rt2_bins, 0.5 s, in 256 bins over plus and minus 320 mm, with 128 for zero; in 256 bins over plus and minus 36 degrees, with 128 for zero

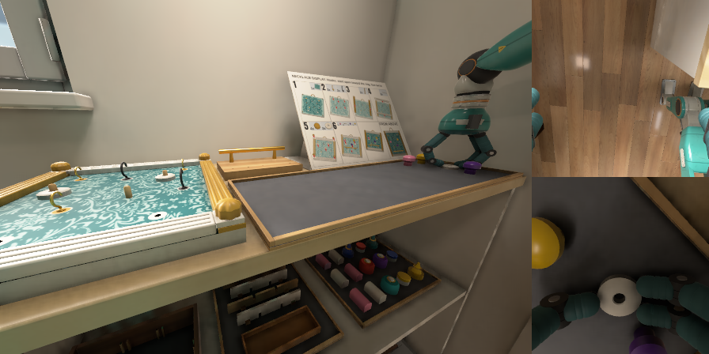R 410 -666 808, 0 0 -100, -71 -71 1, 26, tips 0 -24 129, 12 20 131, -12 19 130. L 330 396 954, -2 8 -100, 2 -100 -8, 126, tips 0 75 145, 12 -74 147, -12 -74 147. Base. Head -23 17. Camera 178 -36 923, 88 -37 -29, -39 -92 0

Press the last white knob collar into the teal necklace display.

0 128 132 138 128 128 128 232 128 128 128 128 128 128 128 128 128 128 128 128 128 128 128 0 128 128 128 128 128 128 128 128 128 128 128 128 128 128
